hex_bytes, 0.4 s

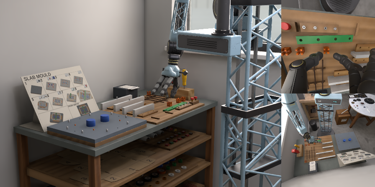R 168 600 2538, -10 99 -12, -61 -16 -77, 32, tips 0 -28 176, 30 124 157, 0 27 178, -30 124 158. Base. Camera 1543, 0 23 97, 100 1 0

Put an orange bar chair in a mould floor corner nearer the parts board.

8007E984D7FC8047F2CB1800800800800800800800800800800800800800800800
